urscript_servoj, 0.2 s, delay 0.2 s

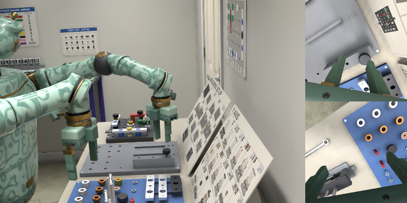R joints 124 53 -100 114 144 -113 107, 447 -239 167, -1 0 -100, 17 99 0, 110. L joints 117 15 -115 61 144 -97 -57, 617 132 104, -1 0 -100, 80 -60 -1, 39. Torso joints 273. Base. Camera 785 -1147 599, -15 95 -27, 99 14 -6
servoj([2.1568, 0.9237, -1.7429, 1.9835, 2.5104, -1.9778, 1.8686]) # right
rq_move(0) # right
servoj([2.0338, 0.2595, -2.0125, 1.0639, 2.5083, -1.6881, -0.9912]) # left
rq_move(164) # left
set_torso([0.273])
set_base([0.000, 0.000, 0.0000])

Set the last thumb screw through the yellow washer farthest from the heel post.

servoj([2.1603, 0.9253, -1.7419, 1.9836, 2.5143, -1.9798, 1.8686]) # right
servoj([1.9846, 0.1845, -2.0102, 0.9564, 2.4906, -1.6669, -0.8351]) # left
set_torso([0.272])
set_base([0.000, 0.000, 0.0001])
